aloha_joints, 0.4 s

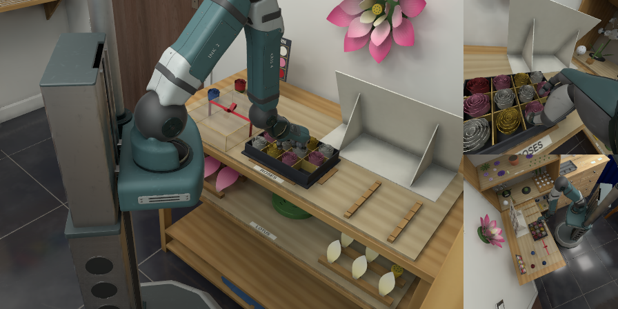R joints -25 32 141 -39 40, 446 217 99, 5 45 -89, 100 -10 1, 32, tips 15 15 124, 15 79 125, 6 44 74. Torso joints 636. Base. Camera 67 -822 859, 15 79 -59, 99 -15 5
[-0.437, 0.564, 2.470, -0.674, 0.692, 0.33, 0.015, 0.015, 0.124, 0.015, 0.079, 0.125, 0.006, 0.044, 0.074, 0.636, 0.000, 0.000, 0.000]

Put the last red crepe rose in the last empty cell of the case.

[-0.600, 0.550, 2.363, -0.552, 0.666, 0.33, 0.015, 0.015, 0.124, 0.015, 0.079, 0.125, 0.006, 0.044, 0.074, 0.636, 0.000, 0.000, 0.000]
